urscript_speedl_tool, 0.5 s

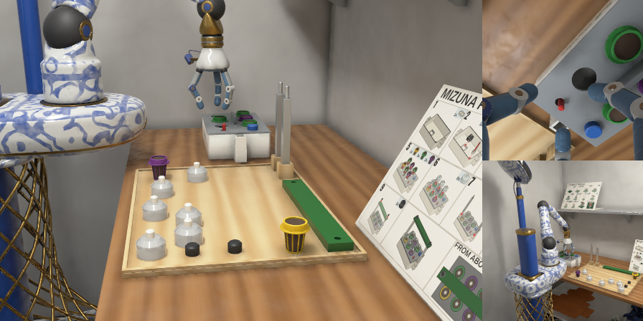R -73 246 1411, 2 100 0, 94 -2 35, 59, tips 0 -37 147, 33 19 147, -32 19 147. Base. Camera 394, 0 28 96, 100 0 0

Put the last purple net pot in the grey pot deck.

speedl(in_tool([-0.002, -0.062, 0.045, -0.01, 0.01, 0.00]), a=5)
rq_move(150)
set_thumb([0.000, 0.000, 0.000])
set_index([0.000, 0.000, 0.000])
set_middle([0.000, 0.000, 0.000])
set_base([0.000, 0.000, 0.000])
